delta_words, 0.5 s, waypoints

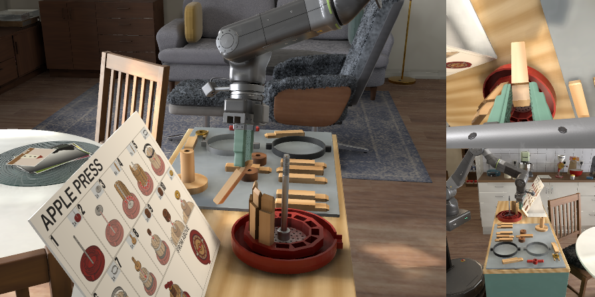R 36 427 1029, -6 94 -34, 42 34 84, 23. Base. Camera 561, 0 36 93, 100 1 0

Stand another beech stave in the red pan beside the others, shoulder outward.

R up 27 near 42 tipnear 1 cw 5 tipright 31 close 23
